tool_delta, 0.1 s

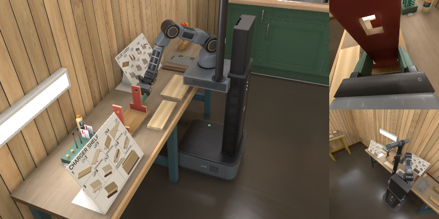R -224 1200 1678, -40 35 -85, -90 0 43, 59. Base. Camera 1305, -3 61 79, 100 5 0

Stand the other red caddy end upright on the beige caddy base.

R498500501500500500513 B500500500
